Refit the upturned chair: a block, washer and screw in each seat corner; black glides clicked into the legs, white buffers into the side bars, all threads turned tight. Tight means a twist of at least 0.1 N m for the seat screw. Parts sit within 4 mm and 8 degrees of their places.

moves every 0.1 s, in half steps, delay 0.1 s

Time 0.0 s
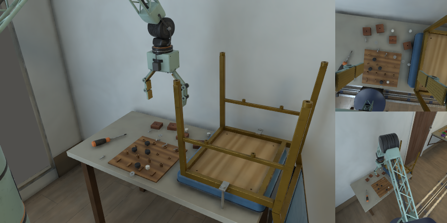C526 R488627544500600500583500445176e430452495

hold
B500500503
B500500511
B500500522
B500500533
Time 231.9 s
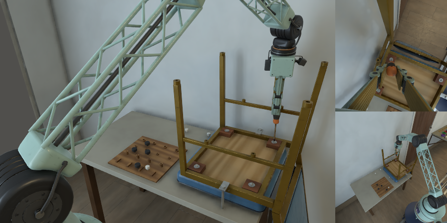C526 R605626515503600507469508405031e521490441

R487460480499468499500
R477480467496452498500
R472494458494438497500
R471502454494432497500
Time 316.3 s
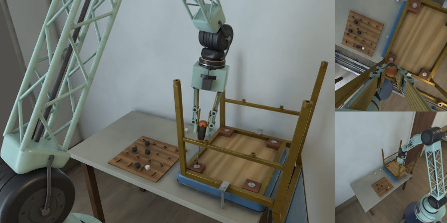C526 R523626479487599497597512477031e482452424

R506500500511420500500
R506500500511422500500
R506500500511422500500
R504500502511422500500
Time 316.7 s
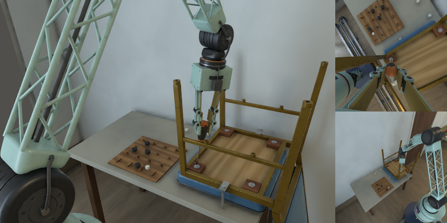C526 R524625479488599497592512537031e482452424

R503500503511422500500
R503500503511422500500
R504502504511422500500
R504504504510426502500
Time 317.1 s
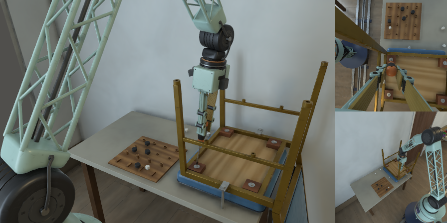C526 R525626479488599499554507584031e482452424

R503508503507452502500
R500512500503482500500
R499510499
hold
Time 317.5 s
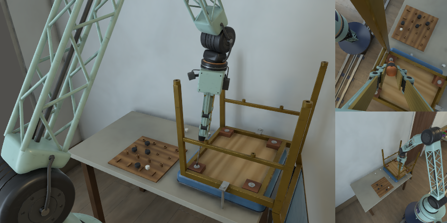C526 R525627480488599500527504596031e483453424

hold
R499506499496526498500
R497506497493552498500
R497506497490568498500
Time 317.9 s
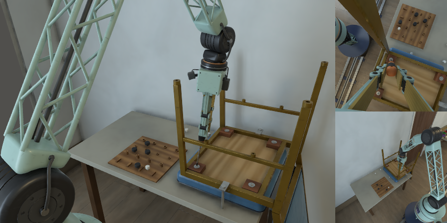C526 R525627479488599499539505592031e483453424

R497506497489576500500
R494506497490578498500
R494506497490578498500
R494506497490580498500
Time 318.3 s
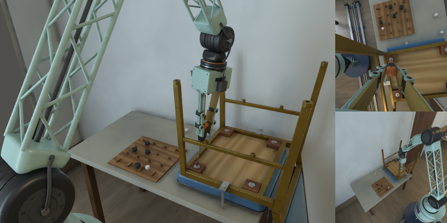C526 R525627479488599498582511556031e483453425

R496506498489580500500
R494506500489580500500
R494506500489578497500
R494506500490578498500
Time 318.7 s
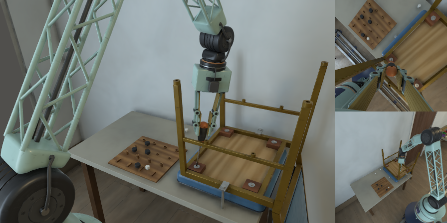C526 R524627478487599497599513499031e483453425

R496506501490582498500
R496506501489584500500
R496506504487584498500
R496506504487580498500
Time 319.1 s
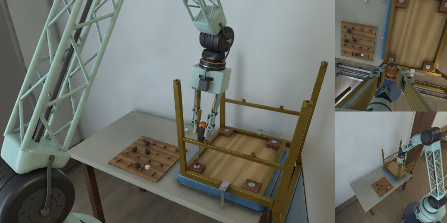C526 R523627479485599497581510442031e483453425

R497506503490560498500
R497506500496540498500
R497506500496532498500
R499506501494530500500
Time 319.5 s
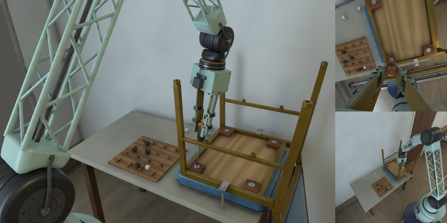C526 R522627479485599497554506416031e483453425

R500506503494530500500
R499500499503492500500
R500500497
hold
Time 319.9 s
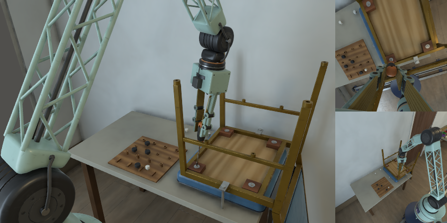C526 R522627479485599498549505413031e483453425

hold
hold
R499504501499516499500
R498506504496532498500
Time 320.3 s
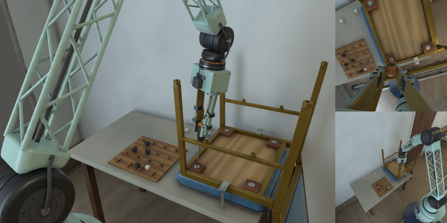C526 R522627479485599498548505412031e483453425

R498506504494538500500
R498508504494536500500
R499508501497526500500
hold
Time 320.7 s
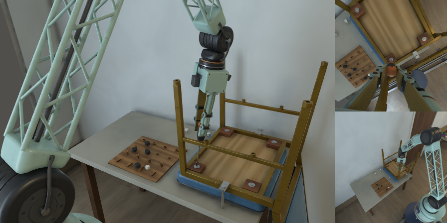C526 R522627480485599497527501404031e483454426

hold
hold
R500490500500498500500
R499472501501492499500
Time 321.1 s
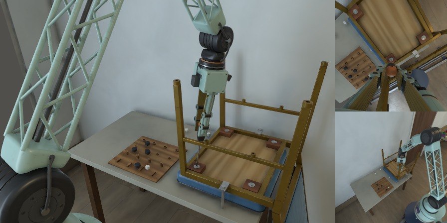C526 R522627480485599497524501403031e483453425

R490454512501486499500
R475458526501478499500
R454480551503462497500
R436496570504448496500
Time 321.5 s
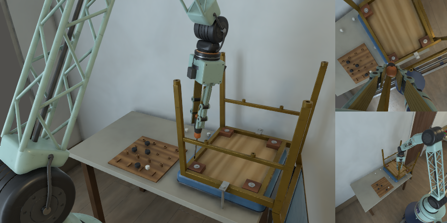C526 R518619484487599497538502407031e478450423

R423504582505438493500
R417502587505434493500
R417502590504432496500
R417504590503432497500
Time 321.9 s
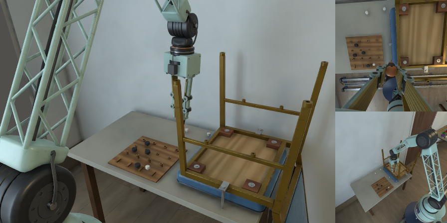C526 R501619502495600493576500435031e466451433

R416510583506432495500
R415516579507432490500
R415522570509434486500
R415528565509436483500
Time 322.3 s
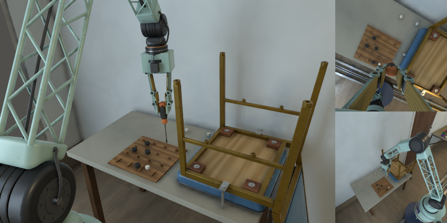C526 R483622520505600494598494482031e453454444

R416534559508436479500
R418538556508438476500
R423538549507444475500
R430536540507450475500
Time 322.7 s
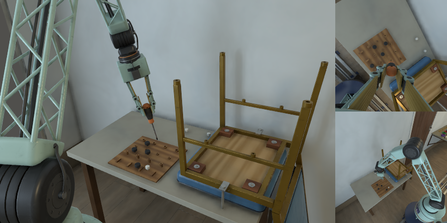C526 R465630533523597504593477528031e437457453

R436534534504454475500
R439536532501458475500
R439538532500460473500
R438538530500460470500
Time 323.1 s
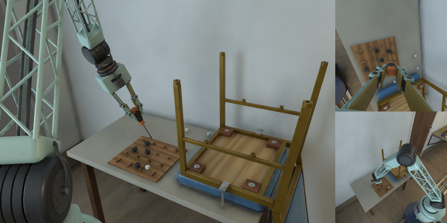C526 R451638541538591516572460557031e422462460

R434542531499456463500
R428550534496454457500
R422554537495454453500
R418556535494454449500
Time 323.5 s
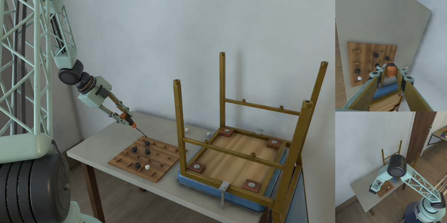C526 R436648548555578529535447577031e402473471

R421556532492458447500
R427554530492464447500
R431550526491470449500
R435550524489474450500
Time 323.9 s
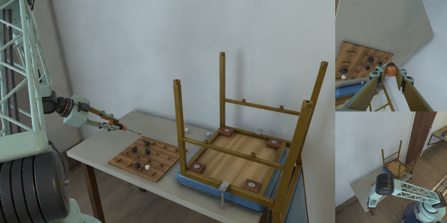C526 R419659555571557542491449585031e375496484

R438550522489476450500
R440548523489478450500
R440548520489480450500
R441548522489484450500
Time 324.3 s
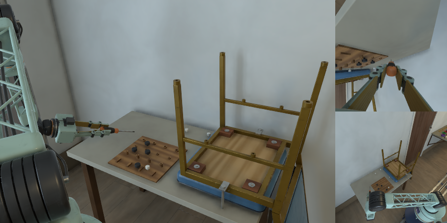C526 R405670560580533550461467586031e353524491

R440546520489486450500
R444544519488490451500
R456536514490492460500
R471528510493492471500
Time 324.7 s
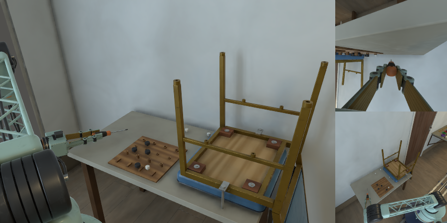C526 R392680565584509553448493585031e338555494

R486514505496494484500
hold
hold
hold
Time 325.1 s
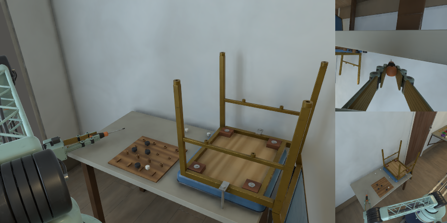C526 R389682565583501555445500583031e334567494

R501500501500500500500
hold
R501506501
R503522503
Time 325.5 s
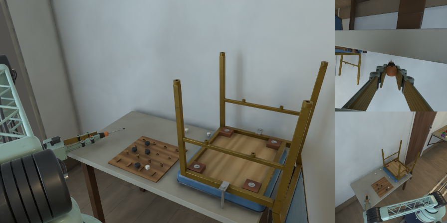C526 R389682566583502555445500583031e334566494

R501534504
R500538503
R501532501
R501522501
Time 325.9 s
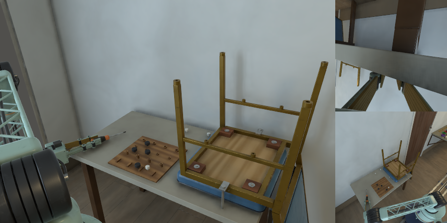C526 R389689566584501555445500584031e334573495

R500512500
hold
hold
hold
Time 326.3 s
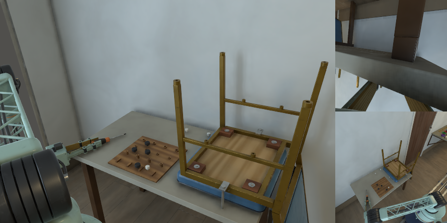C526 R389692566583501556444500583031e334576495

R500500500500500500517
hold
hold
hold
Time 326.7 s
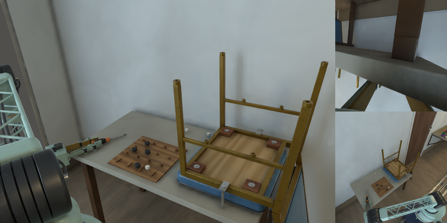C526 R389692566583501556444500583043e334576495

hold
hold
hold
R500480500
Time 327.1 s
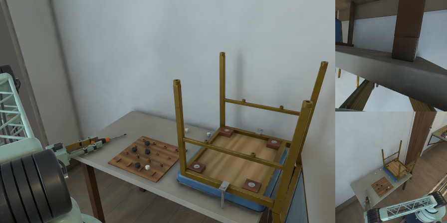C526 R389692566583501556444500583048e334576495

R501460499500500503491
R510442496507502513500
R519440494514502527500
R529458490524506543500
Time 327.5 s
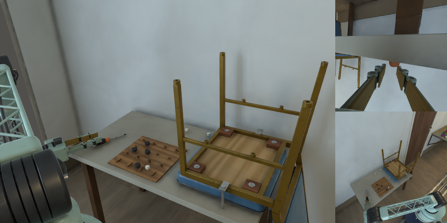C526 R390683566583505556444493583039e335567494

R536484486530510556500
R540500485533514562500
R542500483531518564500
R540500485530522562500
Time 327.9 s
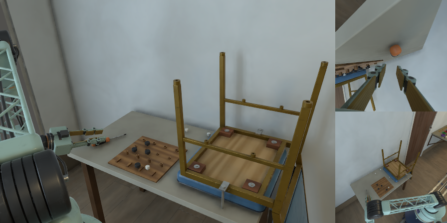C526 R398679563580526555461453579039e343545494

R540498485527526562500
R540498485526530560500
R542496483525532559500
R542500483522536559500
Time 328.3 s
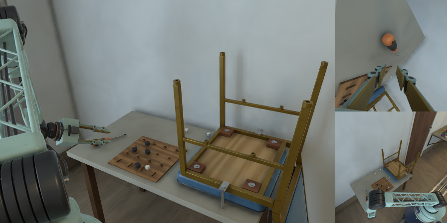C526 R407679559572548549503427568039e356525493

R543498485522538559500
R542498486520540557500
R542498483518544554500
R542498483515546554500
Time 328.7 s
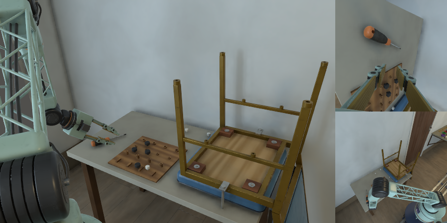C526 R416679556560569541551428546039e373509492

R540498485513548553500
R540498485511550550500
R542500483508554547500
R542498483504554545500
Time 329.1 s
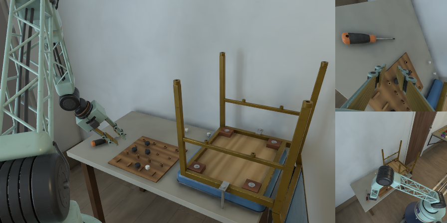C526 R425678552544585530586450513039e393496489

R540498485502554544500
R534498487501548537500
R529500490499540528500
R524500491498534524500
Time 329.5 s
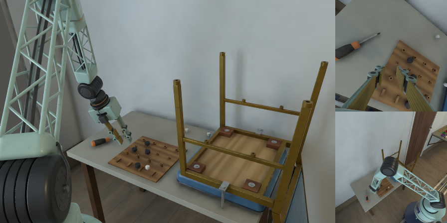C526 R433678549527594518594477476039e411490487

R523500490498532521500
R522500491496530520500
R520502492495530518500
R523502490492532518500
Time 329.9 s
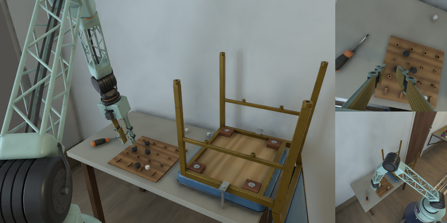C526 R437678547518598512589489456039e422488487

R522500488492536518500
R522498491494536520500
R520500489492534518500
R517500492492530515500
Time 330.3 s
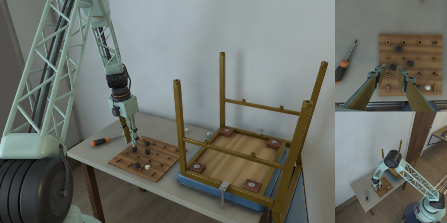C526 R442677545505600504574499432039e432489487

R510500496
R503500497497504503500
hold
R500500500500500500500
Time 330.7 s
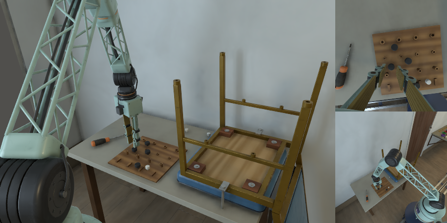C526 R444678544500600500566500425039e437490487

hold
hold
R500514500
R500528500
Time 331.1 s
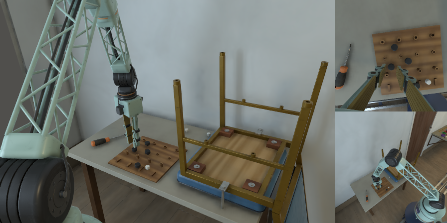C526 R444678544500600500566500425039e437490487

R501536501
R500530500
R500522500
R500514500
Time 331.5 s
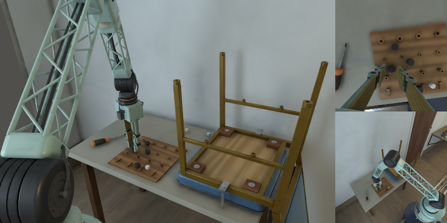C526 R444685544500600500566500425039e438495490

R500508500
hold
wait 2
R500500500500500500461
hold
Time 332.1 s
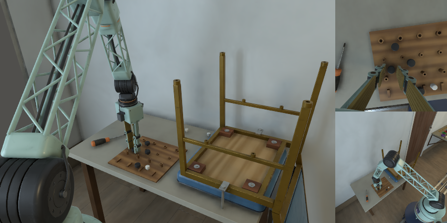C526 R444686544500600500566500425039e438496491

hold
hold
hold
hold
